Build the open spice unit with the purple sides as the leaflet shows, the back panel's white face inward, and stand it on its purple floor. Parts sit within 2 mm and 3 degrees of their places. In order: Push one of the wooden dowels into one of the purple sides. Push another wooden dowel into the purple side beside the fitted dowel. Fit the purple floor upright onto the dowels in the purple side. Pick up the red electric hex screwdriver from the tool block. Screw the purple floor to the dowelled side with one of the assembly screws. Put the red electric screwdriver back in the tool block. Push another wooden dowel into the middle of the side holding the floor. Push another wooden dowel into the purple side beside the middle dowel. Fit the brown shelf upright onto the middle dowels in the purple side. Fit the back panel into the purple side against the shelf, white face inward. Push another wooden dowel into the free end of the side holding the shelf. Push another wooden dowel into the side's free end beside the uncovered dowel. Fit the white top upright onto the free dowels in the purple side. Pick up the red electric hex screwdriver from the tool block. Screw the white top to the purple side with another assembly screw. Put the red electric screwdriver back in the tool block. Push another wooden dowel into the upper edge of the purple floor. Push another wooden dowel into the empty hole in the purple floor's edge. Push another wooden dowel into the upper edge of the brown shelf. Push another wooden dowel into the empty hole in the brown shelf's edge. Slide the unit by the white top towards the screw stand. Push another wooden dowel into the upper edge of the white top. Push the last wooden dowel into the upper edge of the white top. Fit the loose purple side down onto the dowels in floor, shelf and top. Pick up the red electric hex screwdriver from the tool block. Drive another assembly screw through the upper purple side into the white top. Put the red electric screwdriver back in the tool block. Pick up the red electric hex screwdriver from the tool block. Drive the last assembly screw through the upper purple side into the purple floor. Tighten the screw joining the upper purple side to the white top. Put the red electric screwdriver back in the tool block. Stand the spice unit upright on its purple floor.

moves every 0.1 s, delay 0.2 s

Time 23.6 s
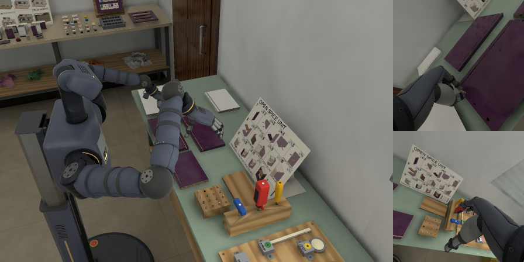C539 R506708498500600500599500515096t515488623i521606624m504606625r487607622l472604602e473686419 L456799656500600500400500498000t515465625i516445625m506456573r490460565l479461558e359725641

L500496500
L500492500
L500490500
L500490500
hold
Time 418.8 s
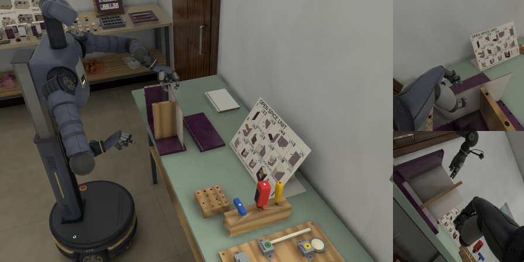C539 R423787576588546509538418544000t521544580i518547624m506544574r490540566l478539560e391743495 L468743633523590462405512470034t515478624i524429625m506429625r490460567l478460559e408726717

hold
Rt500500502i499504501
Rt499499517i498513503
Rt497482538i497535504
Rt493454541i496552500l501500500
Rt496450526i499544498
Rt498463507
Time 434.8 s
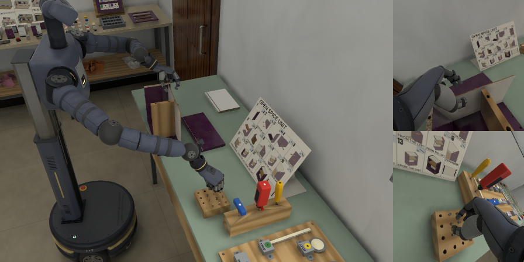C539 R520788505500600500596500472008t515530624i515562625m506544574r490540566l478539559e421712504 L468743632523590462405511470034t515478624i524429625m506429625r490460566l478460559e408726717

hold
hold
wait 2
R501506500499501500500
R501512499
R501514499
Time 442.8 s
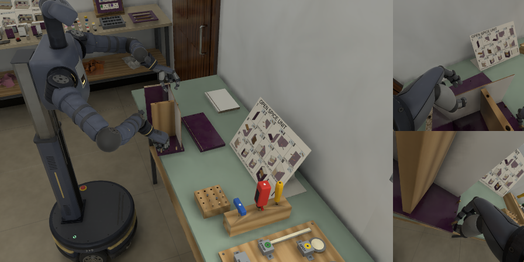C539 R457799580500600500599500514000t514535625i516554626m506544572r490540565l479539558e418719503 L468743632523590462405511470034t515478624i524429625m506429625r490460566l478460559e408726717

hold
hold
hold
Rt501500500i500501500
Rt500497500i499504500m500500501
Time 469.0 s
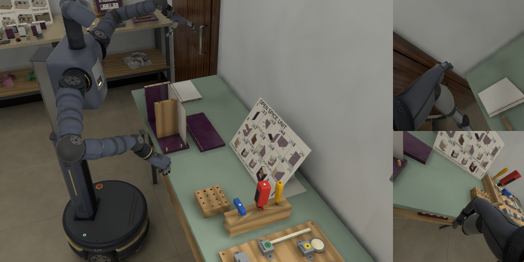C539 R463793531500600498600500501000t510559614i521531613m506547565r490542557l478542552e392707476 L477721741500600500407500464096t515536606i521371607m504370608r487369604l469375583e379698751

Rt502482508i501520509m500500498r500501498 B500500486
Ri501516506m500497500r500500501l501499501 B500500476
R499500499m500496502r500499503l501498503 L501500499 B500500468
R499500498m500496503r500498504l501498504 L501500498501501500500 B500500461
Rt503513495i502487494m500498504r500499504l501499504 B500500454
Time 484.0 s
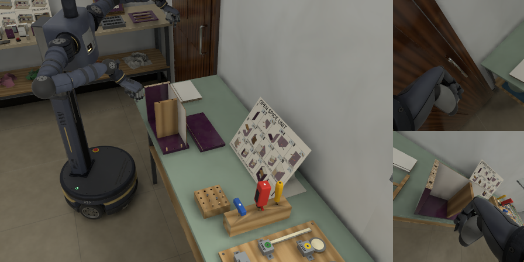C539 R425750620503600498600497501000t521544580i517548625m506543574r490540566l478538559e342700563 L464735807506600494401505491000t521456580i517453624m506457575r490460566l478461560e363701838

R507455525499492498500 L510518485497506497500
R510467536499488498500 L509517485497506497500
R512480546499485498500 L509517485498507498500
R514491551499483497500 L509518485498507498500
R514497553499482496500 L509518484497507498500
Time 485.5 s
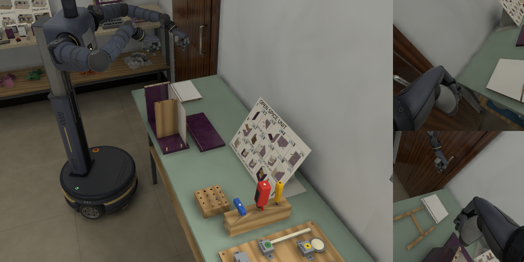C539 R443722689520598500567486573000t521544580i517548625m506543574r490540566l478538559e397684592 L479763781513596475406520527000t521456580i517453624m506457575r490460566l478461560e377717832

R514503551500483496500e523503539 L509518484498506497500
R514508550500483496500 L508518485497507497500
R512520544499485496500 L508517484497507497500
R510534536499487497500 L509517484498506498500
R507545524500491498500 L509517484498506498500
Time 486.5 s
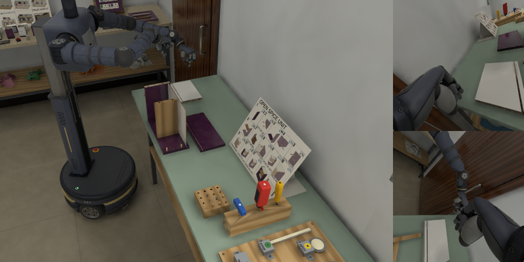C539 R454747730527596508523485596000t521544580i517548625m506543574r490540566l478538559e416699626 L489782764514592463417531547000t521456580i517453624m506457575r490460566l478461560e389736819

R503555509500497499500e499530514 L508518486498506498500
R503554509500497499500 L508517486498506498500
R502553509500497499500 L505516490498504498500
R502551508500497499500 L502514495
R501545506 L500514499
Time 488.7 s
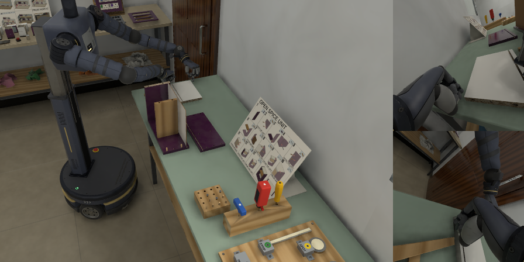C539 R456804739529595512513484598000t521544580i517548625m506543574r490540566l478538559e412730642 L494804755513589456425538555000t521456580i517453624m506457575r490460566l478461560e397750800

R504501502i500499500 L495501498
R507500502 L494500498
R508500503e499502506 L493500498
R508500502i500503501e498506505 L493500497
R507500501500500500500i499503501e498506504 L494501496
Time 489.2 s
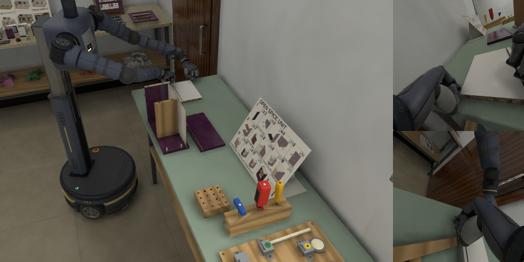C539 R457806740529595512513484598000t521544580i518545624m506543574r490540566l478538559e412731644 L493806755513589457425538555000t521456580i517452625m506457575r490460566l478461560e395751800

Ri499505502e499504503 L495501496
R505499499i499507503 L496501496
R504497499i498509503 L496498496
R504493499i498510504e499502497 L496495496i501508498
R504489499i498511504e499503496 L496492496
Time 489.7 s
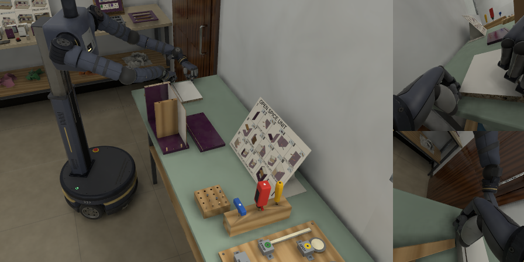C539 R459806741528595512513484598000t521543581i519539621m506543574r490540566l478538559e412733646 L492806755514589457425538554000t521456580i516445626m506457575r490460566l478461560e394752802

R504487499i498511504e500501496 L496490496i502512496
R504485498i498513504 L496488495i502514496
R504482498i497514505 L497485494i503515495
R505479497i497515505 L497483493i503515495e500490509
R506477496 L496482492
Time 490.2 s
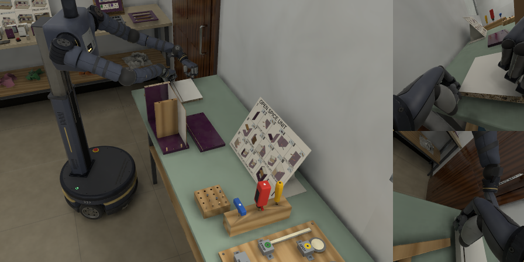C539 R459802740528595511513484598000t521543581i518541622m506543574r490540566l478538559e411733643 L492801754514589457425538554000t521456580i516445627m506457575r490460566l478461560e393750804

R508477495i497517505 L496482492
R508479494 L496483490i501512496
R508479493t500501500i496520506 L497483489
R508479493i496521507 L497483489i502512495
R508479493i496521506 L497484488i503514494
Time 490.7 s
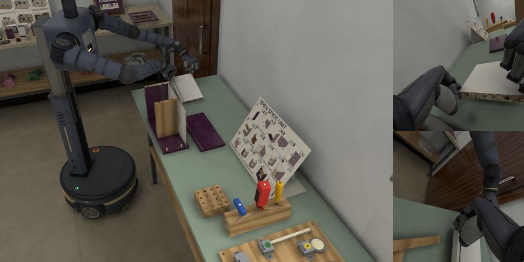C539 R459792738528595511513485598000t521544580i519540621m506543574r490540566l478538559e413728639 L493792752514589457425538554000t521456580i517450625m506457575r490460566l478461560e394745808

R508480493i496520506 L497484487i503515494
R509480491i496521505 L497484486i502514495
R510480490i495523505 L497485486i501515494
R510481490i495523505 L498485485i502516494
R510481489 L498486485
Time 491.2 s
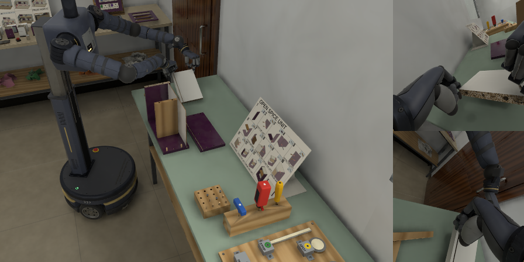C539 R461783734528595511512485598000t521544580i518545623m506543574r490540566l478538559e414723634 L495782749515589457425538554000t521456580i517446626m506457575r490460566l478461560e397741809

R510481488e502487492 L497486484i503518493
R511481488i496521503 L497488484i503519493
R511482488 L498488483i504520492
R511483487i496520503 L498489482i504521492e507494497
R512483486i496517502 L498489480i504522492e508493497
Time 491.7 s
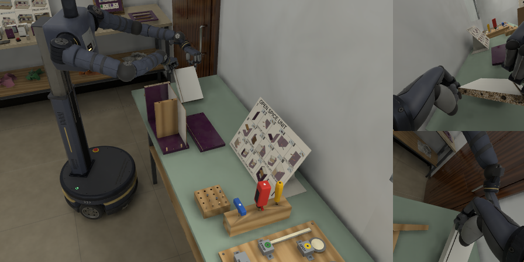C539 R462776729527596511512485598000t521544580i517549625m506543574r490540566l478538559e415718628 L497775744515589457425538553000t521456580i516445626m506457575r490460566l478461560e400738808

R513483486i496516502 L498489480i504522491
R513484486 L499490480i505524490
R513485485 L499491479i505523490
R513486485 L498491479
R514486485 L498492478
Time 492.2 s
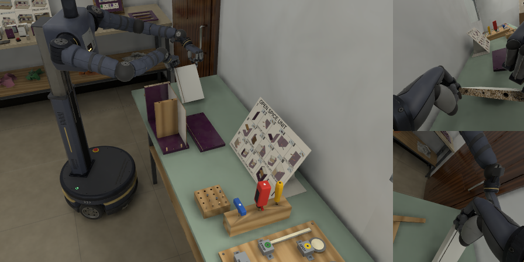C539 R465768721527596511512485598000t521544580i518546624m506543574r490540566l478538559e414715623 L500767736515589457425538554000t521456580i517451625m506457575r490460566l478461560e405734806

R513486485 L498493477i504519491
R514487484 L498494476i503516492
R514487485i495523505 L498494476i503515493
R514488484 L498494475
R513489484i495525505e498494493 L498495475i504517492
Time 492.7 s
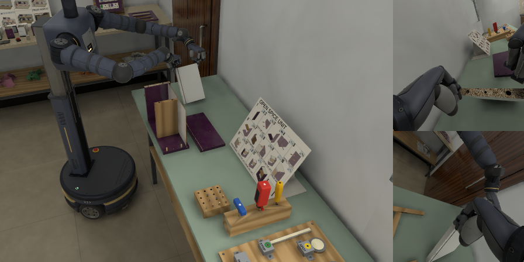C539 R468763713527596511512485598000t521544580i518544623m506543574r490540566l478538559e412713617 L503762729515589457425538554000t521457580i518456623m506457575r490460566l478461560e409733801

R513490484 L499496476
R514491484i494529505 L499497475i503516492
R514492483 L499498474
R514493483i494528505 L499498474
R514494483i494528504 L498499474i503514493
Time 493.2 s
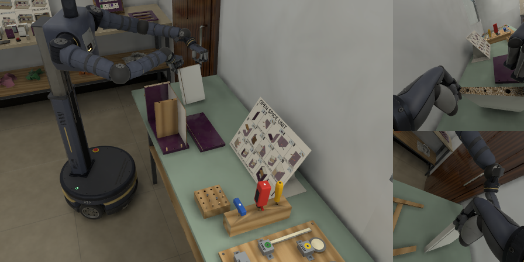C539 R472760704527596511512485598000t521544580i518544623m506543574r490540566l478538559e410712612 L507759720514589457425538554000t521457580i518456623m506457575r490460566l478461560e414731794

R514495482i494529504 L499500474
R514496482 L499501473
R513497484i494528504 L499501475
R512498487 L497503479
R510499493 L495503485
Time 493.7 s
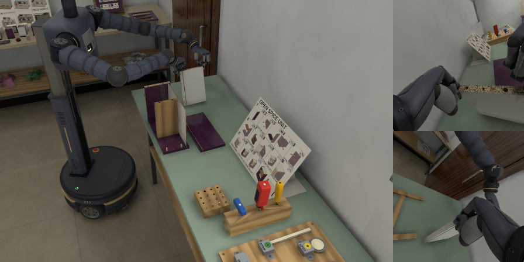C539 R476758695527595512512485598000t521544580i517547624m506543574r490540566l478538559e408713608 L510758710515589457425538554000t521456580i517450625m506457575r490460566l478461560e418730786

hold
hold
hold
Ri494528503 Li504520491
hold
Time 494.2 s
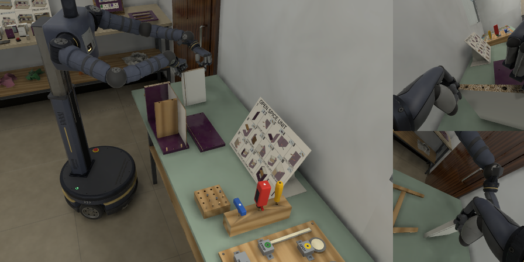C539 R477758691527596511512485598000t521544580i517547624m506543574r490540566l478538559e407713607 L512758707515589457425538553000t521456580i517450625m506457575r490460566l478461560e420730783

L492503491
R508498497502501499500 L494503488502502501500
R509499494504501499500 L495503485503502502500i504521491
R510499491506501500500 L496503482504502503500
R510499490506500500500 L496503482505502503500i504522490
R511500491505500500500 L495504482505502503500
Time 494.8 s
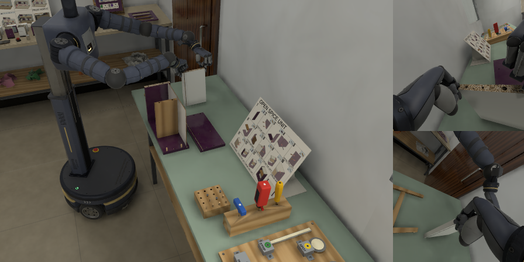C539 R478758690526595514513482597000t521544580i517548625m506543574r490540566l478538559e407714606 L512757706514590460424536554000t521456580i517451625m506457575r490460566l478461560e421729781

R511500493505501500500 L495504483504502503500
R509500497
L492504489501502502500
hold
hold
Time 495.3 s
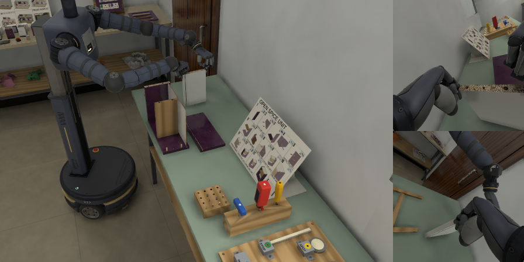C539 R479758686523595521513475596000t521544580i517547624m506543574r490540566l478538559e405718604 L514757702511593466423530557000t521456580i517452624m506457575r490460566l478461560e424725776

R504500500 L493507491
R501501499e499498497 L495510492
R498501498e498497495 L498510494
R498498497 L500506495
R499487499i495522501 L501496497i503516491
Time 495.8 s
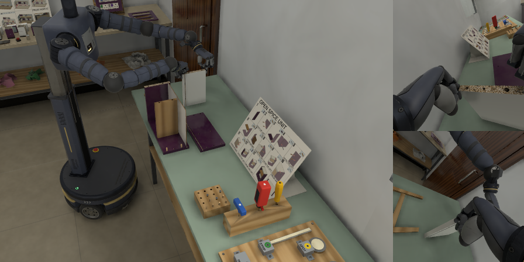C539 R478759686524595521513475596000t521544580i516553626m506543574r490540566l478538559e405718603 L514759702511593466424530557000t521456580i518455624m506457575r490460566l478461560e424725775

R501474500i496518501 L502486498i502512494e504489498
R502465500i496514500 L500472498i502510495e504484502
R501461500i497510500 L497462498i501507496e504482504
R500457501i498507500 L497454498i502508496e504477504
R501456501i498505500 L498452498i501507496e505476501
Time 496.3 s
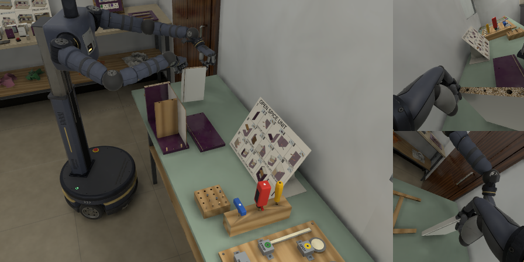C539 R477751685524595521513475596000t521544580i515564628m506543574r490540566l478538559e404713601 L516753702510594466424529558000t521457581i519459622m506457575r490460566l478461560e426721773

R501470500i498504500 L498467498500500500500i501505498
Ri498503500 Li501504498
Ri498503500
Ri499502500 Li501506497
Ri500496499 Li500501500
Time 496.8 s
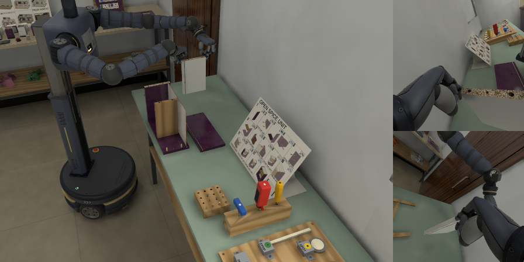C539 R477735685525595521513475596000t521544580i515560627m506543574r490540566l478538559e405706601 L516737701510594466424529558000t521457580i519460621m506457575r490460566l478461560e427713774

Ri501494499 L499499500i499494502
Ri501491498 Li499493503
Ri501494498 Li499496502
R500498500 L500498500i499497501
R500492500e500492500 L500492500i499497501e500492500
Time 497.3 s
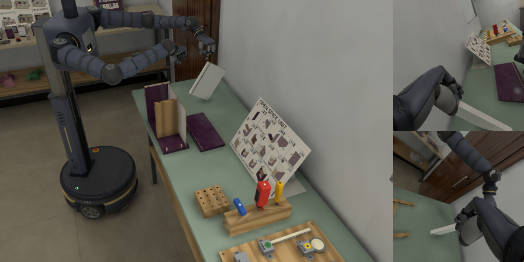C539 R477735685525594521513475596000t521544580i517551625m506543574r490540566l478538559e405706601 L515736701510594466424529558000t521456580i518456623m506457575r490460566l478461560e427713774

R500484500i500499500e500483500 L500484500i500498501e500484500
R499478501i500498500e500479500 L499477500i500498501e500479500
R498477500i500499500e500479500 L499477500i500498501e500479500
R499480500e500481500 L500480500e500481500
R500488500i500501500e500485500 L500488500e499486500
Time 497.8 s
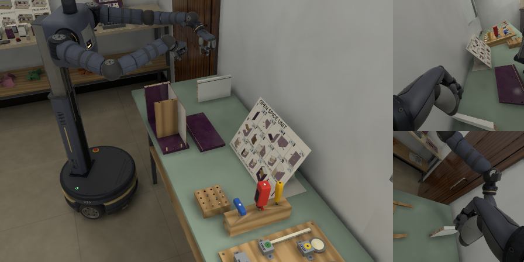C539 R477727685525594521513475596000t521544580i517547624m506543574r490540566l478538559e405700601 L515729701510594466424529558000t521456580i518453624m506457575r490460566l478461560e427707774

hold
hold
hold
hold
Ri500502501
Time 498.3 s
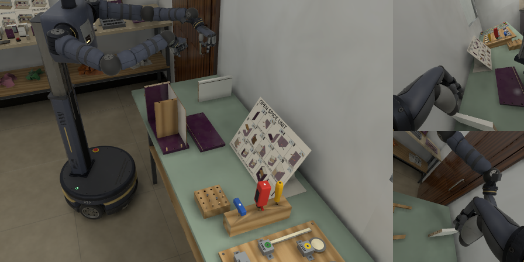C539 R477723685525594521513475596000t521544580i518546624m506543574r490540566l478538559e405694601 L515725701510594466424529558000t521456580i518452625m506457575r490460566l478461560e427701774

B499500503
B498500515
B495500533
R500499503 L500500504 B492500549
B490499560
R498499505 L498499506 B490499566
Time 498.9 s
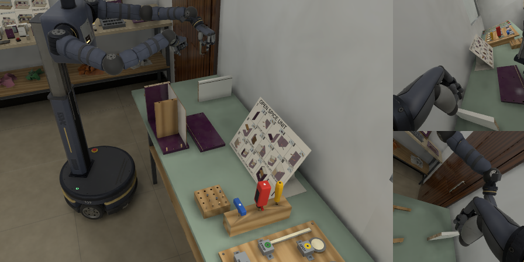C539 R477723691524594523509474596000t521544580i518548624m506543574r490540566l478538559e408694604 L514724709511594467421529555000t521456580i518452625m506457575r490460566l478461560e423701778

B490499565
B491499558
B492500546
L501499496 B495500531
R501500497 L501500496 B498500514
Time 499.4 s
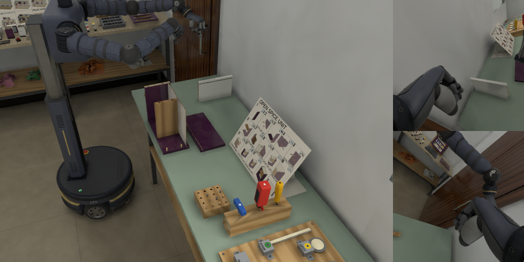C539 R471723725519594527489475596000t521544580i518548625m506543574r490540566l478538559e424694627 L504724751518593469412529537000t521456580i518452625m506457575r490460566l478461560e397702800

R502500496 L502500496
R502500497 L502501497
hold
hold
hold
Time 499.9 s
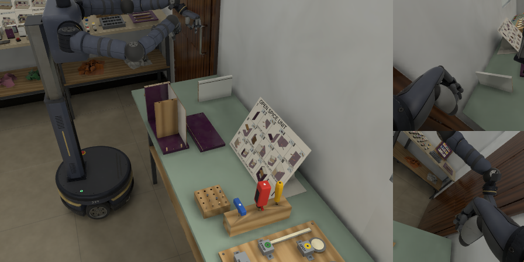C539 R467723735517594528481475595000t521544580i518548625m506543574r490540566l478538559e427694632 L498724763520594471409529530000t521456580i518452625m506457575r490460566l478461560e391702803

hold
hold
hold
hold
Rt500500506i499508502m500500503
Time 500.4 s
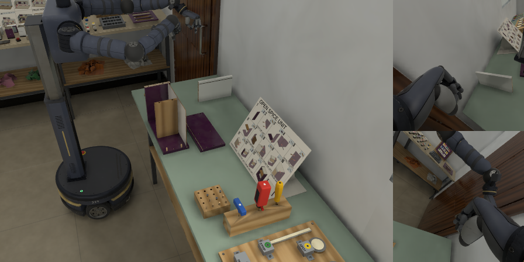C539 R467723736517594528481475595000t521544580i518548625m506543574r490540566l478538559e427694632 L498724763520594471409529530000t521456580i518452625m506457575r490460566l478461560e391701803

Rt498493527i499525505m500500518
Rt496470542i501543503m499519540
Rt495452536i503548499m500550545l501501500
Rt496451517i505532497m501560531
Rt498472502i505514497m502545511
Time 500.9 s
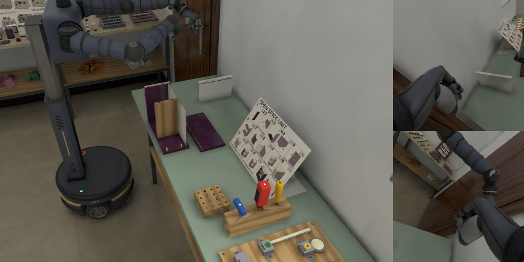C539 R467723735517594528481475595004t519538607i517569629m505544594r490540566l478538559e427694632 L498724763520594471409529530000t521456580i518452625m506457575r490460566l478461560e391701803

Rt499488498i504509498
Rt500495498m500507499
Rt500496499m500502500
hold
hold
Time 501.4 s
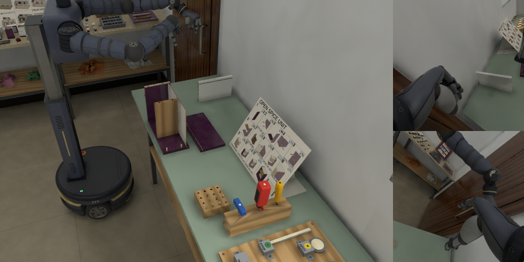C539 R467723735517594528481475595096t515490624i523604625m506605625r490540566l478539559e427694632 L498724763520594471409529530000t521456580i518452625m506457575r490460566l478461560e391701803

hold
R506506487498498498500t500502501i500497501m500498500
R513512474496497497500t500510502i500486502m500490500
R516515468496497496500t500511501i500484501m500488500
R516514468496496496500t499514501i500488500m500488500
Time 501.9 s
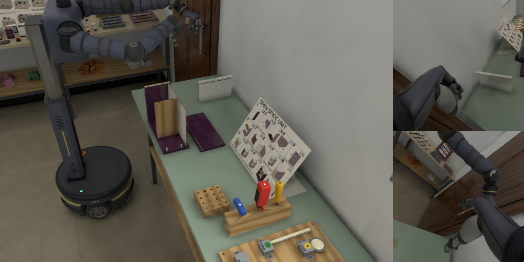C539 R468724734517595527480476595096t515488623i524605624m506606625r490540566l478539559e426694631 L498724763520594471409529530000t521456580i518452625m506457575r490460566l478461560e391701803

R515515469496496496500t499511500i500491500m500488500
R515514470496496496500t500511500i500489500m500488500e496500489
R514514470495496496500t500511500i500488500m500488500e497499491
R515514469495497496500t500511500i500496500m500493500
R515515469496497496500t500503500i500497500m500495500
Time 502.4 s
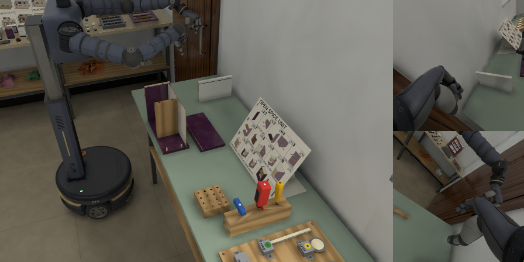C539 R477732717523595522472485595065t515506625i524585626m506587625r490540566l478539559e424697625 L498724763520594471409529530000t521456580i518452625m506457575r490460566l478461560e391702803

R515516469496496496500t500502500m500496500
R516515471496496496500t500502499i500497499m500497499
R515515473496497497500t501519497i499490499m500491498r500501498l501500499
R513516478496498497500t500504500i500497500m500497500r501500500l501500500
R511517483497498497500t500498501i500502501m500501501r500500501
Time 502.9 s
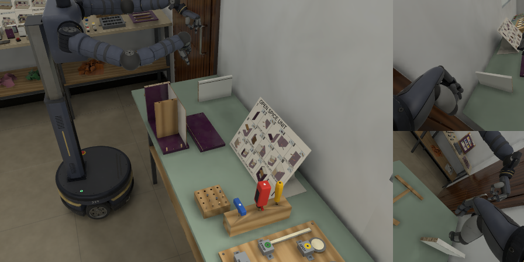C539 R486740700529594517465494593047t515515625i524577625m506577625r490540566l478539559e423699622 L498724763520594471409529530000t521456580i518452625m506457575r490460566l478461560e391701803

R509518491i501505500l500500501
R507517498499499500500m500503500e502504508
R504511501t500498500i500501500e502500506
hold
hold
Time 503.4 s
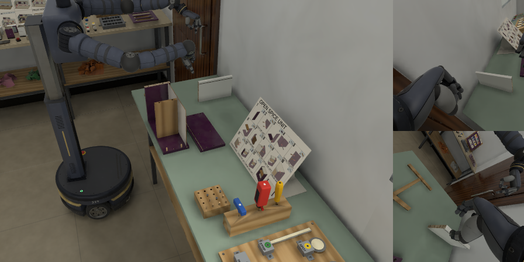C539 R492750692531594514461499592043t515518625i524576625m506576625r490540566l479539560e423702624 L498724763520594471409529530000t521456580i518452625m506457575r490460566l478461560e391701803

hold
hold
hold
hold
hold
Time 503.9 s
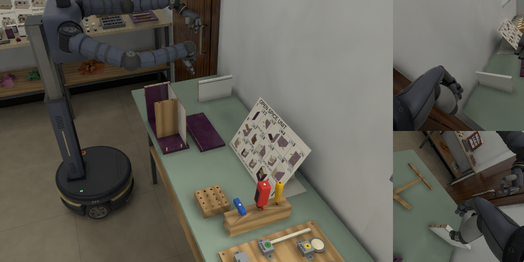C539 R492750693531594514461500592045t515517625i524577626m506577625r490540566l479539560e423702624 L498724763520594471409529530000t521456580i518452625m506457575r490460566l478461560e391701803

hold
R500483500
R500467500
R499460500
R499462500
R500461500
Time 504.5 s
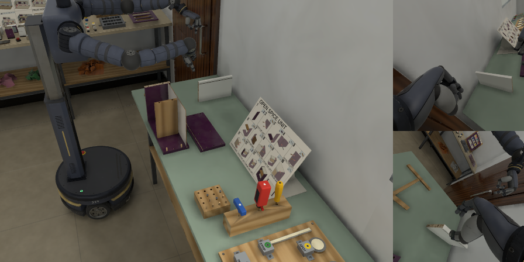C539 R492744693531594514461500592045t515517625i524577626m506577625r490540566l479539560e423699624 L498724763520594471409529530000t521456580i518452625m506457575r490460566l478461560e391701803

R500464500e501481501
R500478500
R500492500
hold
R500500500
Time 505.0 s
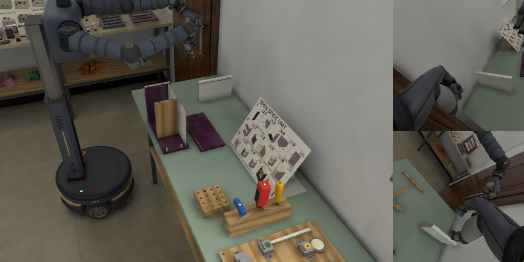C539 R492725693531594514461500592045t515517625i524577626m506577625r490540566l479539560e424690624 L498724763520594471409529530000t521456580i518452625m506457575r490460566l478461560e391701803

hold
B500500495
B501500487
B501500477
L501500497 B501500468
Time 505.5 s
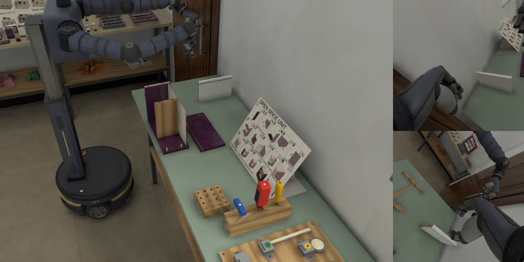C539 R492725692531594513462500592045t515517625i524577626m506577625r490540566l479539560e424691624 L498724763520594471409529530000t521456580i518452625m506457575r490460566l478461560e391701803

R500500497 B502500459
B503500451
R500500498 B503500444
R500500499500501500500 L500500499 B503500438
R499500499 B503500432
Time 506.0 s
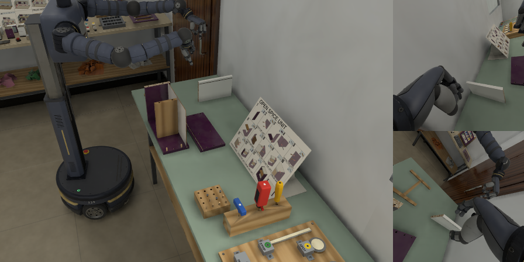C539 R490725670533594509474500597045t515517625i524577626m506577625r490540566l479539560e414691610 L505724739516594469414529542000t521456580i518452625m506457575r490460566l478461560e404701793

L499499498 B503500427
B503500423
B504500420
B504500418
B504500417
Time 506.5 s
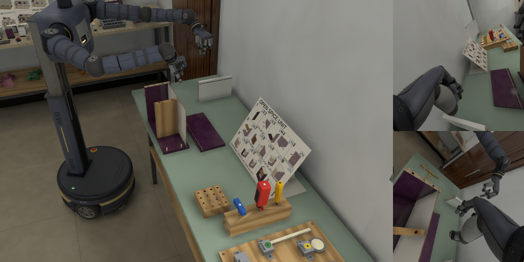C539 R479726631534594501497500600045t515517625i524577626m506577625r490540566l479539560e388691589 L510725695509594466425529560000t521456580i518452625m506457575r490460566l478461560e426701767

R499499500 B504500417
B504500419
B504500422
B504500425
B503500430
